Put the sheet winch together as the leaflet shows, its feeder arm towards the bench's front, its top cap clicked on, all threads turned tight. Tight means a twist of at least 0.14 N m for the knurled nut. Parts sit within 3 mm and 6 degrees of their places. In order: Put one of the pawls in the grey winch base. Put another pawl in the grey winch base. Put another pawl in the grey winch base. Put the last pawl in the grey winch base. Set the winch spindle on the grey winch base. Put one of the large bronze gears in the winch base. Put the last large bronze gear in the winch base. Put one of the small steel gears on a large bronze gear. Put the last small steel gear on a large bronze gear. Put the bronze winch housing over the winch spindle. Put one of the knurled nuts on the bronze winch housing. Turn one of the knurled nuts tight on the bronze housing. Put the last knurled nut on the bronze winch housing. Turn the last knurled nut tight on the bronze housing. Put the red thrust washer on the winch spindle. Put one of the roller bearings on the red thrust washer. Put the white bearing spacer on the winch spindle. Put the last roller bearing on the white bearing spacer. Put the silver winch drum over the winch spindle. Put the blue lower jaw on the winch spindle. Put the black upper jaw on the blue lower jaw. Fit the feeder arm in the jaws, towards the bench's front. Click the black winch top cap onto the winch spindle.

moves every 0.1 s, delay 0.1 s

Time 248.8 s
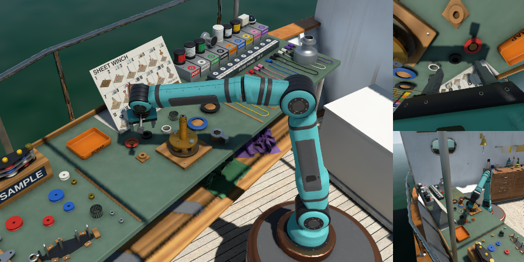C539 R442766582488589543404500472074

R471511499520479511500
R481511499514485509500
R492507500508491506500
hold
hold
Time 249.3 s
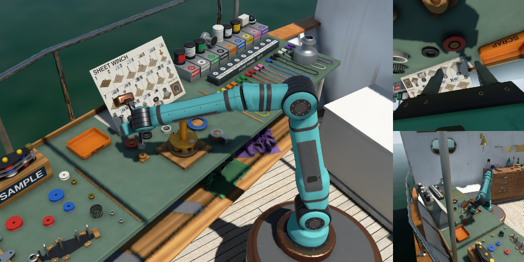C539 R430771582463571560416501446074

hold
hold
R501508500
R501518500
R500530501
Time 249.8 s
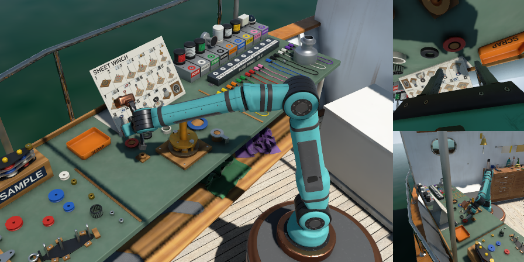C539 R430772582462571559416500446074

R500534501
R501531501
R501523500
R502512499
hold
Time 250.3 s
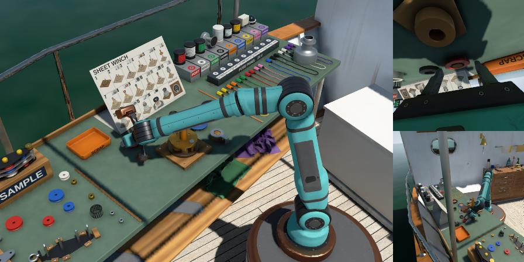C539 R429785582462571560416500446074

hold
R501498500500500500460
R501498500500500500460
R501498500500500500460
R501499500500500500490
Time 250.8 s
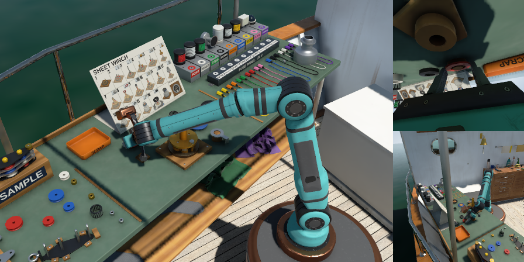C539 R429786582462571560416500446055

R501499500500500500490
R501499500500500500490
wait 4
R501484500
R502469499
R506449499
R512439498
R521436497
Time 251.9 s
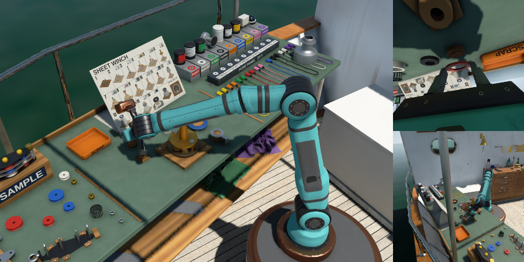C539 R430775582462571559416501446055

R530439495
R540445494
R548452493
R556461492
R560468491
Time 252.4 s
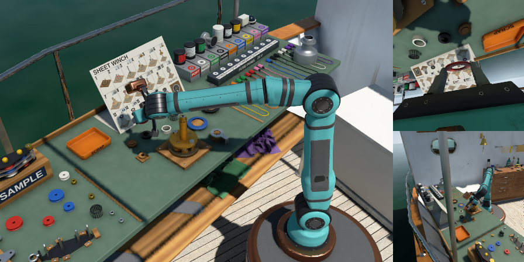C539 R445751579462571559416500446055

R563474490500501500500
R564476490
R565479490
R563481490
R552491492
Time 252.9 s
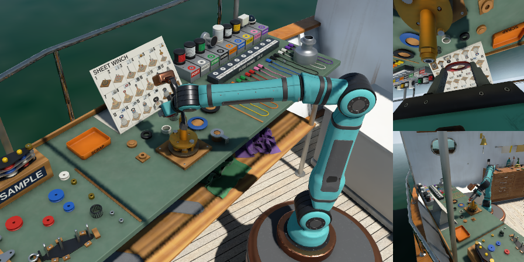C539 R473740575462570560416500446055

R537501494
R520507497
hold
hold
hold
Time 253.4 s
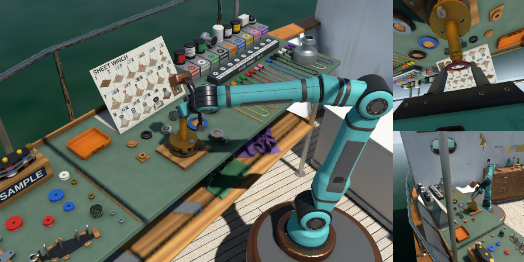C539 R485740573462571560416500446055

R501503499
R501508499
R501511499
R501512499
R501515499
R501521500
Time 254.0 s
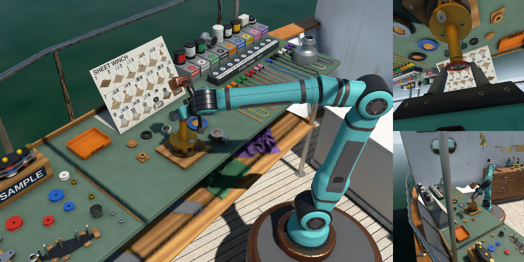C539 R485744573462571560416500446055

R501533500
R501543500
R502547499
R502545499
R502535499
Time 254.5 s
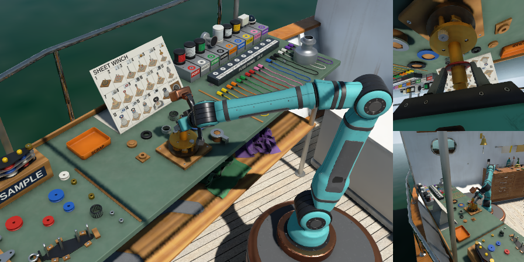C539 R485759573462571560416500446055

R501524500
R501512500
hold
hold
hold
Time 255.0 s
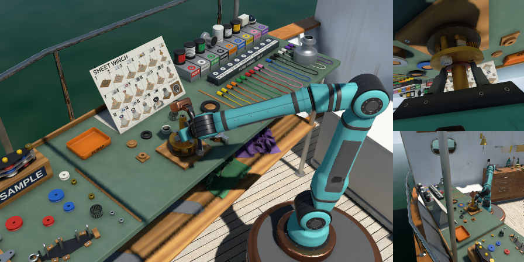C539 R485770573462571560416500446055

R501498499500500500511
hold
hold
hold
R501497500
R501485500
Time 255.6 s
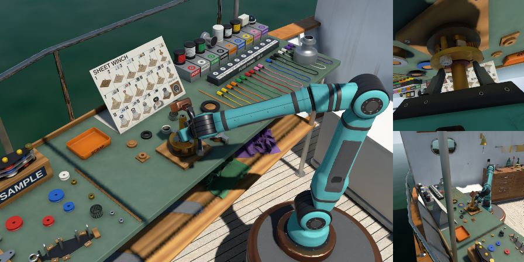C539 R485770572462571560416500446066

R501471500499500500493
R502454501498501499500
R501446505496503498500
R498448518492505496500
R494459532488508493500
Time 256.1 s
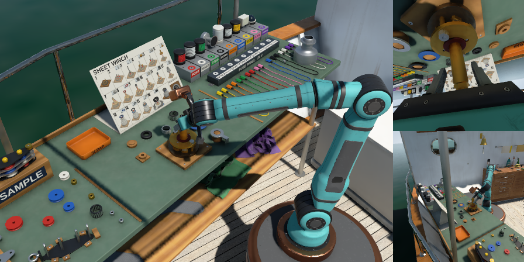C539 R485754573465573558415500448059

R491476544485509492500
R490489549484510491500
R490497550484510492500
R490499550484511492500
R489502550483511493500
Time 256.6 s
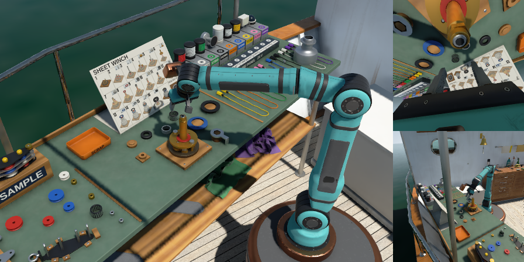C539 R481746593481589542408500460059

R489504551483511493500
R490511551483511494500
R490518549483510495500
R490529544483510496500
R491539539485509496500
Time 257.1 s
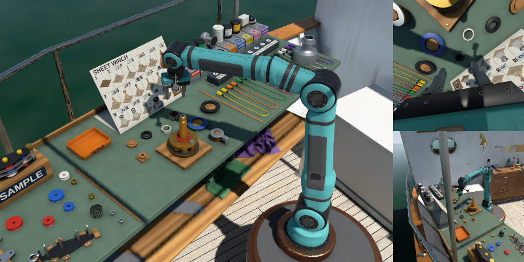C539 R476751615495598519403500476059

R494549529487508497500
R496553520490506498500
R499548510493504499500
R500539505496502499500
R501523501498501500500
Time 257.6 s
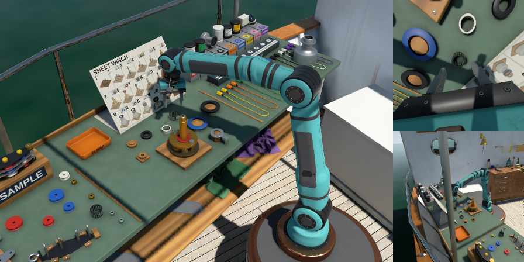C539 R473773626500600501401500486059

R501510500
hold
hold
hold
R501506501
R500514502
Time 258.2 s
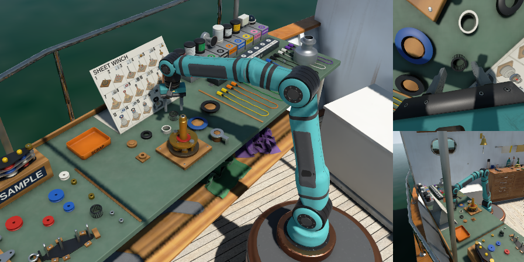C539 R473777626500600500401500486059

R500519502
R500517501
R502510500
hold
hold
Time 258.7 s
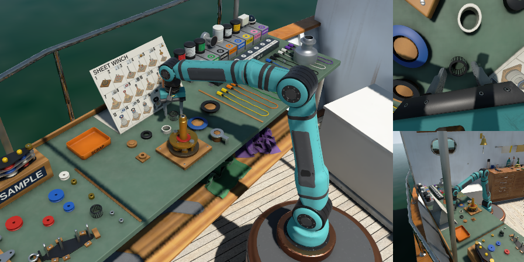C539 R473784627500600500401500486059

R501498499500500500460
R501498499500500500460
R501498500500500500460
R501498500500500500490
R501498500500500500490
R501499499500500500490
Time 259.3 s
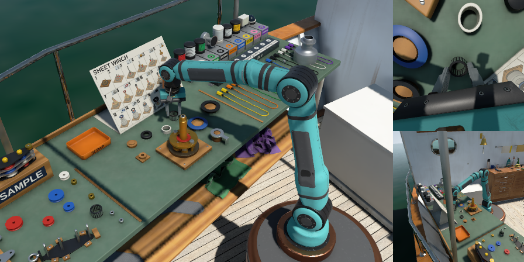C539 R473784627500600500401500486042

hold
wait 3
R502484500
R502469500
R501450500
R502442499
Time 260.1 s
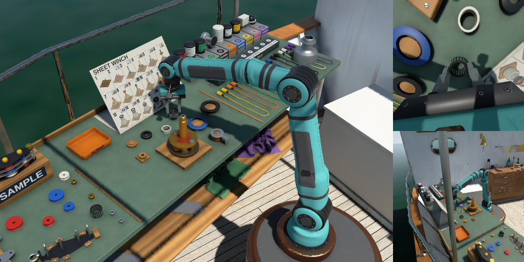C539 R473778627500600500401500486042

R502439494
R505440487
R507448473
R510455461
R513465450
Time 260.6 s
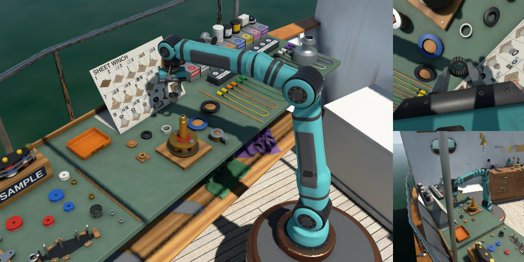C539 R474754621500600500401500486042

R515471446
R515475444
R515476444
R515477443
R515477443
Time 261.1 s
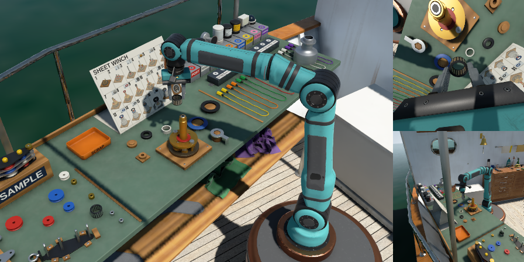C539 R480742597500600501401500486042

R515478443
R514481446
R512491456
R509501469
R505505484
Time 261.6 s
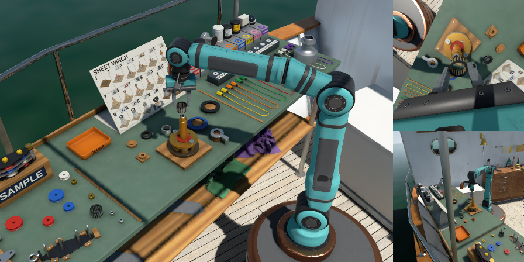C539 R485735574500600501401500486042

hold
hold
hold
R501503500
R501508500
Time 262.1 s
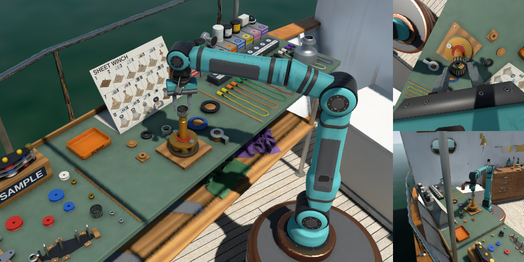C539 R485736572500600500401500486042

R501511500
R501512500
R502514500
R502520500
R502530500
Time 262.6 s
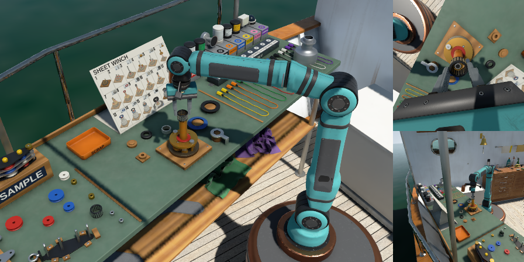C539 R485742572500600500401500486042

R501540500
R501545500
R501544500
R501534499
R501523499
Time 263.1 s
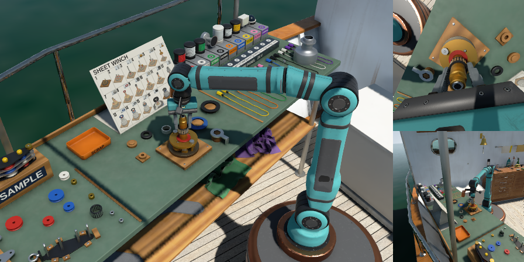C539 R485760572500600500401500486042

R501510499
R501503500
hold
hold
R501499500500500500510
hold
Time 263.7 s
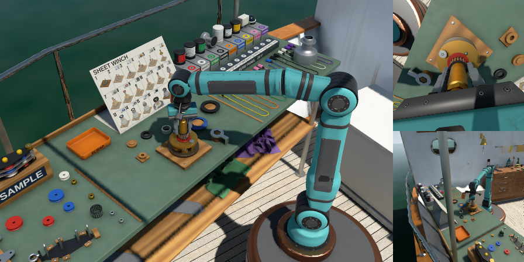C539 R485765572500600500401500486042

hold
hold
R502490499
R502476500
R502458500500500501506
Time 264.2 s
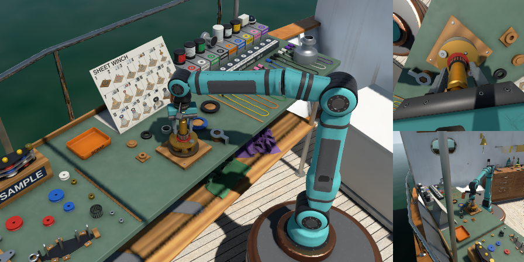C539 R485764572501600500401501486052

R501444500
R497439505
R491441516
R482454530
R474470544
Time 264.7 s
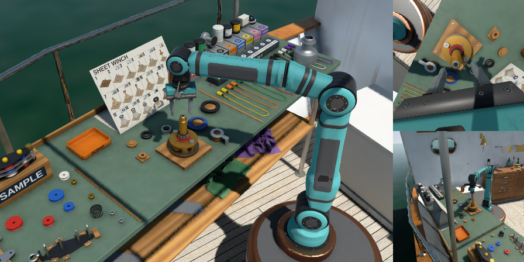C539 R483740575500600500401500486058

R469490551
R467508553
R471526547
R477541538
R485553527
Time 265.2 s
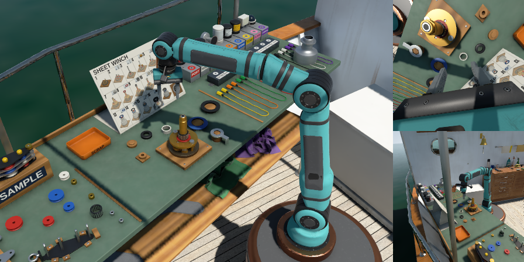C539 R470741596500600499401500486058

R490560518
R494563512
R497564508
R499559505
R500550502
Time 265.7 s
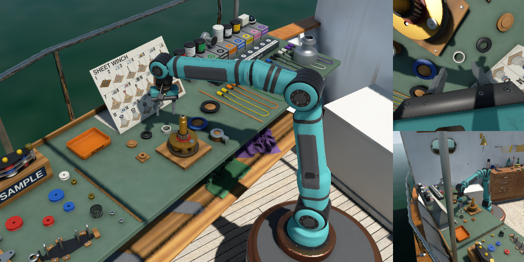C539 R466768603500600500401500486058

R500534501
R501517500
hold
hold
R501498499
hold
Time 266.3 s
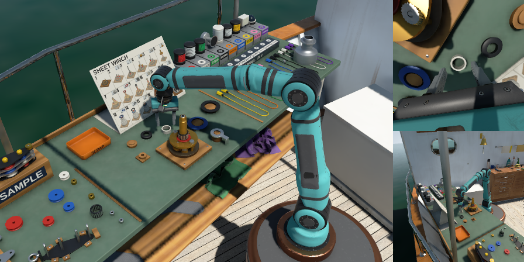C539 R466780604500600500401500486058

hold
R501508500
R501517499
R501523499
R501520499
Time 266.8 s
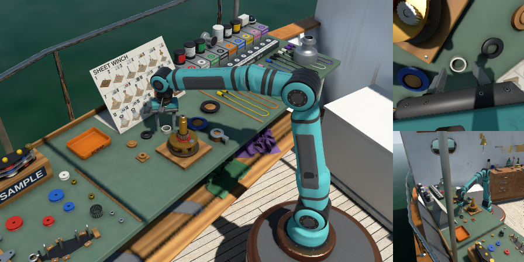C539 R466782604500600500401500486058

R502512500
hold
R501500500
R501498500500500500460
R501498500500500500460
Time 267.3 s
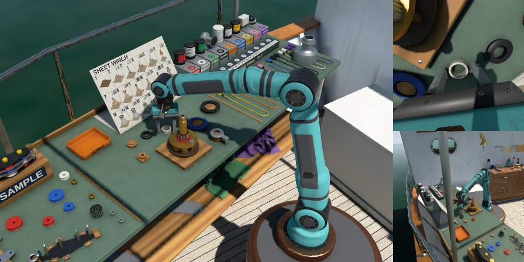C539 R466788603500600500401500486058

R501498500500500500460
R501499500500500500490
R501499499500500500490
R501499499500500500490
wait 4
R501485500
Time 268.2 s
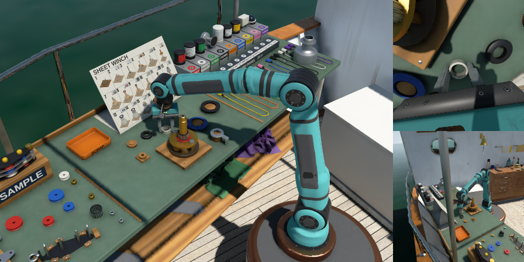C539 R466788603500600500401500486040

R501470500
R501452500
R502444500
R502439500
R503438498
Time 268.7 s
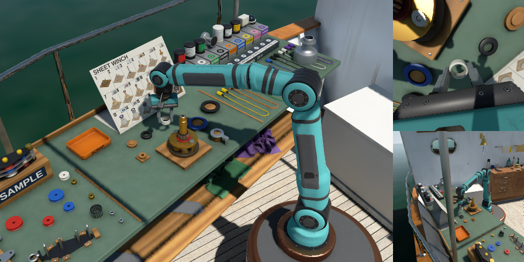C539 R466772603500600500401500486040

R506440492
R511444483
R519452472
R525461462
R530469456
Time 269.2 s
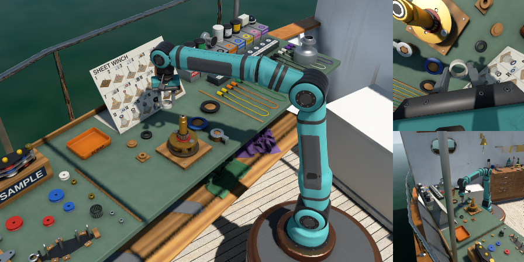C539 R470748597500600500401500487040

R531475453
R532478453
R530482454
R525492463
R518501474
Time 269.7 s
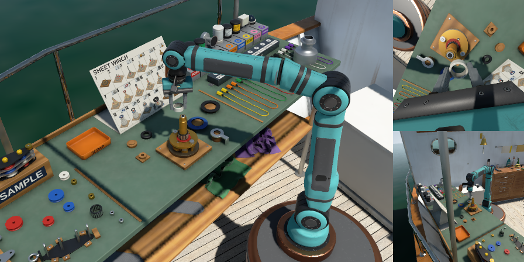C539 R482738576500600500401500487040

R510506487
hold
hold
R501499499
hold
hold
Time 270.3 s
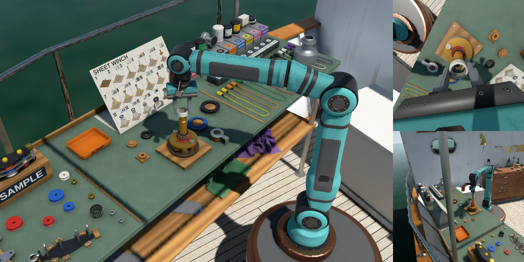C539 R485740572500600500401500486040

hold
R501503500
R502508500
R502512500
R502513500
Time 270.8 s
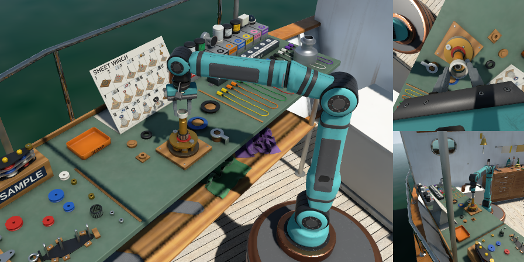C539 R485742571500600500401500486040

R501518500
R501525500
R501535499
R501542499
R501537499
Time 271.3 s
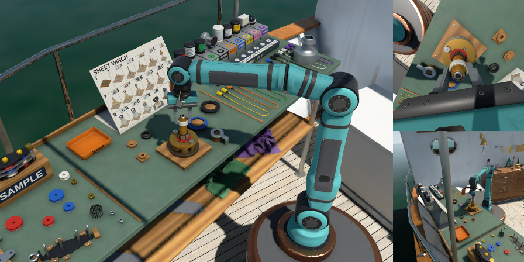C539 R486753571500600500401500486040

R501526500
R501512500
hold
hold
hold
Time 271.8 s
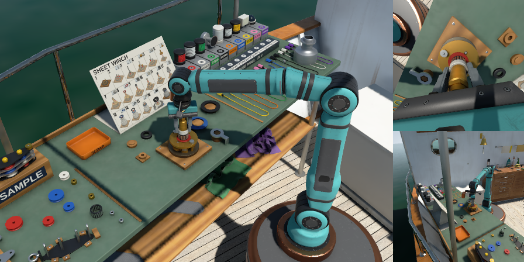C539 R485763571500600500401500486040

R501498499500500500510
hold
hold
hold
R501491500
R501478500
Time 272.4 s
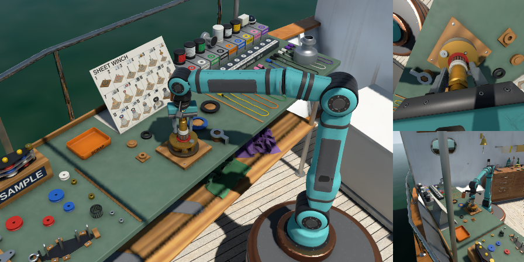C539 R485762571501600500401500486050

R501460500
R502446500
R498440496500500500509
R491441488
R480452476500500500500
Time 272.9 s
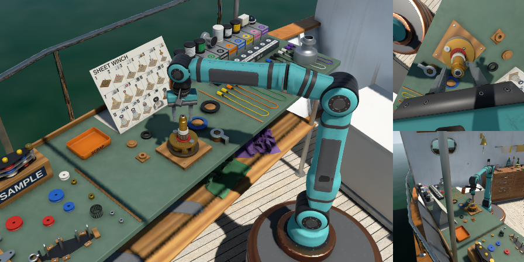C539 R485746571500600500401500486056

R470467464
R462483456
R459493452
R458498451
R458499451
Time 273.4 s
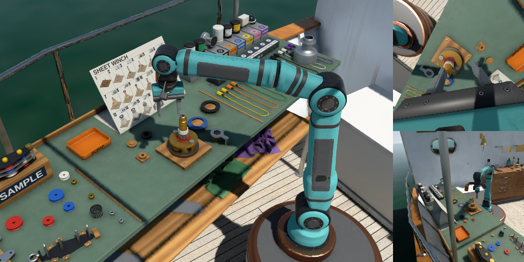C539 R472732557500600500401501486059

R458499451
R458499451
R458499451
R458499451
R458501451
